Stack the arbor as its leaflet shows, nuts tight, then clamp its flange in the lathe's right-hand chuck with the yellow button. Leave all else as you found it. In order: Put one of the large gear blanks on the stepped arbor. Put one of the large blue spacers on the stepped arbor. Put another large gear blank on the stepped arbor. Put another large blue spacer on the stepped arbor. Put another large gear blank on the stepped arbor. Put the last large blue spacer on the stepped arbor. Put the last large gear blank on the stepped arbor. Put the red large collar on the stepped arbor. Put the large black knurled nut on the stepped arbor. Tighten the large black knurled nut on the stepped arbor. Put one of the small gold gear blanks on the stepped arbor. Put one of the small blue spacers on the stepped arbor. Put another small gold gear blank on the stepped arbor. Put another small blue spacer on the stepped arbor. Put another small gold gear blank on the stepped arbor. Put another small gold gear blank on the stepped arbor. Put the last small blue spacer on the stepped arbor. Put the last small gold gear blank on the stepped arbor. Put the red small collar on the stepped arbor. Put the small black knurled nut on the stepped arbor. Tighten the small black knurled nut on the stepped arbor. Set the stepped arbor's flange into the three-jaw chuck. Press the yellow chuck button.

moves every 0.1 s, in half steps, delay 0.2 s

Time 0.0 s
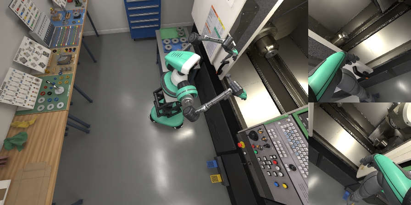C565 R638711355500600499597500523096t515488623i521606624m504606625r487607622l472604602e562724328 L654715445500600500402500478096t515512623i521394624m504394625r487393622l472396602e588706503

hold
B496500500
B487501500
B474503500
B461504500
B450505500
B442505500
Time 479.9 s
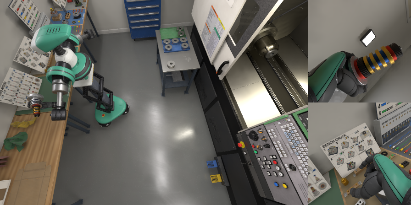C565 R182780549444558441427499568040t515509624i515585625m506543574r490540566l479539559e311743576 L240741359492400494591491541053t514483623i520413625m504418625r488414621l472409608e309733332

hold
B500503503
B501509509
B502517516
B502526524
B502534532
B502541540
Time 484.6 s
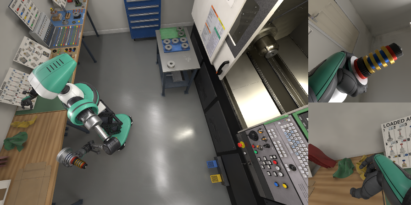C565 R186781365493558419400499508040t515509624i515585625m506543574r490540566l479539559e270743466 L349742252498401490546490588053t514483623i520413625m504418625r488414621l472409608e420733274

B501511512
B501512511
B501512511
B501512511
B501511511
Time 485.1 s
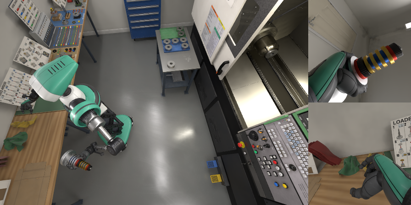C565 R190781355496558418400499504040t515509624i515585625m506543574r490540566l479539559e270743459 L357742248499401490542490590053t514483623i520413625m504418625r488414621l472409608e428733273

B501511511
B501511511
B501511511
B501511510
B501511510
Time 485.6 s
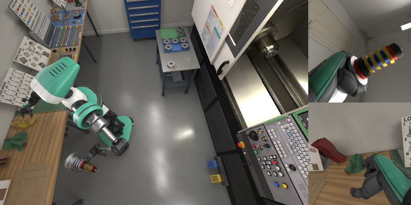C565 R195780344499558418400499500040t515509624i515585625m506543574r490540566l479539559e270743452 L366742245499401490538490592053t514483623i520413625m504418625r488414621l472409608e435733272

B501511510
B501510510
B501510510
B501509509
B501509509
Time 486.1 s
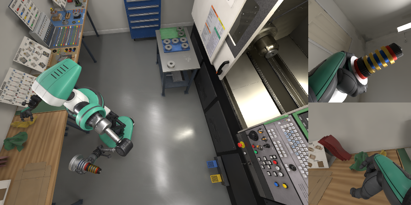C565 R200780334503558418400499496040t515509624i515585625m506543574r490540566l479539559e271743445 L375742241500401490535490593053t514483623i520413625m504418625r488414621l472409608e442733272

B500508508
B500508508
B501508507
B501508507
B501507506
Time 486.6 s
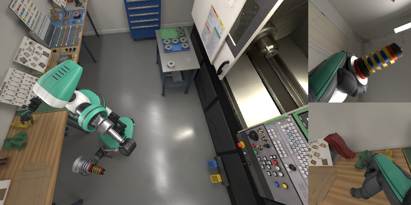C565 R203780328505558418400499493040t515509624i515585625m506543574r490540566l479539559e272743440 L381742240500401490532490594053t514483623i520413625m504418625r488414621l472409608e448733272

B500505506
B501505505
B500505504
B500504504
R499500503 B500503504
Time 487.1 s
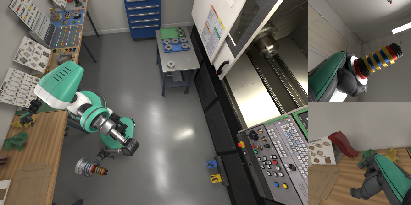C565 R206780322507558419400499491040t515509624i515585625m506543574r490540566l479539559e272743436 L386742238500401490530490595053t514483623i520413625m504418625r488414621l472409608e452733272

B501503503
hold
B500501501
hold
B500503502
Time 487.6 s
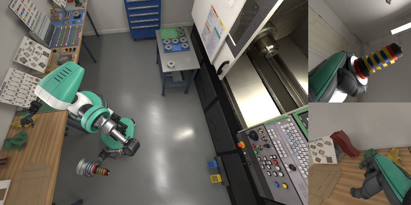C565 R208781319508558419401499490040t515509624i515585625m506543574r490540566l479539559e272743434 L388742237500401490529490595053t514483623i520413625m504418625r488414621l472409608e454733272

B501508507
B501516515
B502524523
B502532531
B503539538
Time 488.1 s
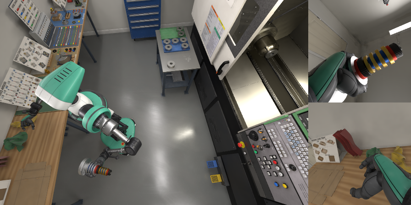C565 R210781315510557419401500488040t515509624i515585625m506543574r490540566l479539559e273743430 L392741237500400490527490596053t514483623i520413625m504418625r488414621l472409608e459733272

B503545544
B503551549
B502555553
B502558556
B503560558
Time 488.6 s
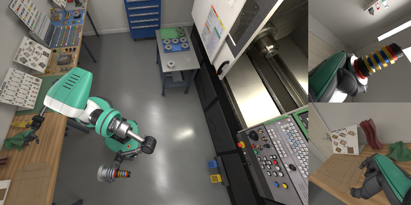C565 R233781282521558421403499474040t515509624i515585625m506543574r490540566l479539559e279743406 L425741231502401490513490599053t514483623i520413625m504418625r488414621l472409608e485733275

B503561559
B503560558
B503558555
B503555552
B502550548
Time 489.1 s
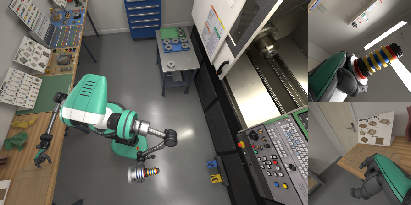C565 R280781239538558428412499453040t515509624i515585625m506543574r490540566l479539559e294743373 L478742231504401491491490599053t514483623i520413625m504418625r488414621l472409608e522733287

B502544543
B503538536
B503531529
B502522522
B501513514
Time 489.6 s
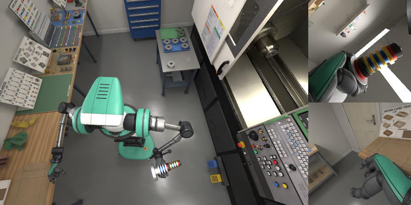C565 R317780216548558434420499440040t515509624i515585625m506543574r490540566l479539559e311743349 L514742239506401491476490597053t514483623i520413625m504418625r488414621l472410608e550733301

B500506506
hold
hold
B501501501
B501503502
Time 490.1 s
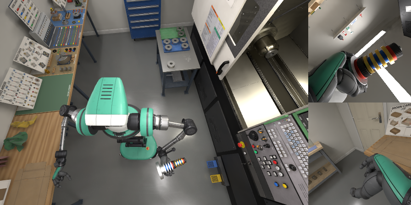C565 R325781212551558436422499437040t515509624i515585625m506543574r490540566l479539559e316743343 L521742241506401492472490596053t514483623i520413625m504418625r488414621l472410608e557733306

B500503503
B500503503
B500504504
B501505505
B500505505
